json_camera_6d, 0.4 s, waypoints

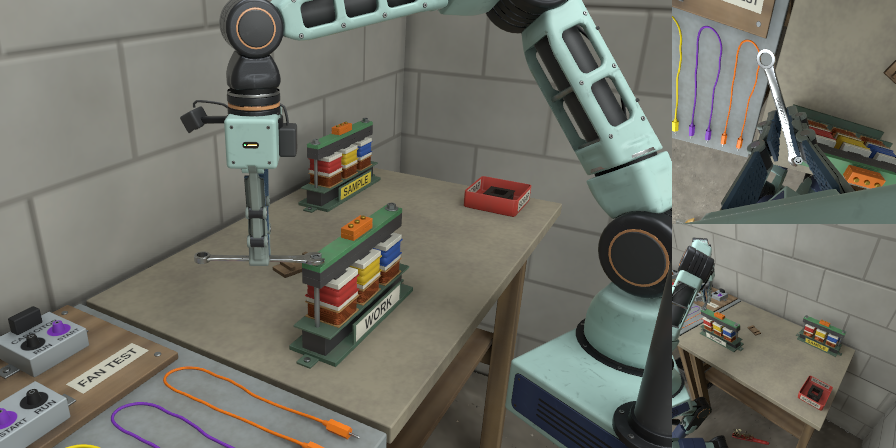R -101 31 817, -1 92 38, -1 -38 92, 13. Base. Camera 530, 0 -91 -40
{"arm": {"position": [-0.101, 0.031, 0.817], "rotation": [-1.000, -0.007, -0.013, -0.009, -0.385, 0.923], "gripper": 0.013}, "base": [0.000, 0.000, 0.000]}

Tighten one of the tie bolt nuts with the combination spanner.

{"arm": {"position": [-0.081, 0.009, 0.864], "rotation": [-0.845, -0.226, 0.485, 0.535, -0.342, 0.772], "gripper": 0.000}, "base": [0.000, 0.000, 0.000]}
